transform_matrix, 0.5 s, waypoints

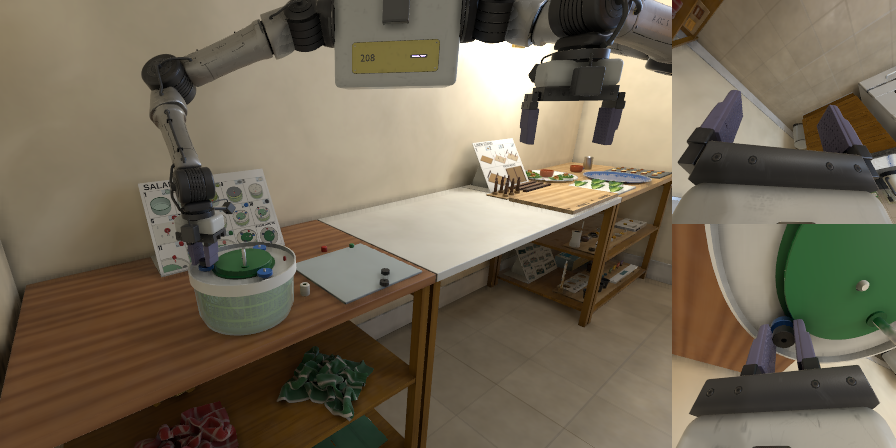R 361 -411 160, 0 0 -100, 5 100 0, 25. L 445 270 445, 0 0 -100, 0 100 0, 94. Base. Camera 1057 28 498, -93 -17 -32, -18 98 -1
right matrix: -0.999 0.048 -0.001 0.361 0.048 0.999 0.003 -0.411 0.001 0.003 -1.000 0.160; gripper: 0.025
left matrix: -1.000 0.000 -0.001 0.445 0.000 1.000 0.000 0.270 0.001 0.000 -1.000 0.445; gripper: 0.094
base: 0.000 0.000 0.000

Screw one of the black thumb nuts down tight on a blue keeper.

right matrix: -0.623 0.782 0.001 0.361 0.782 0.623 0.003 -0.411 0.001 0.002 -1.000 0.160; gripper: 0.000
left matrix: -1.000 0.000 0.000 0.445 0.000 1.000 0.000 0.270 0.000 0.000 -1.000 0.445
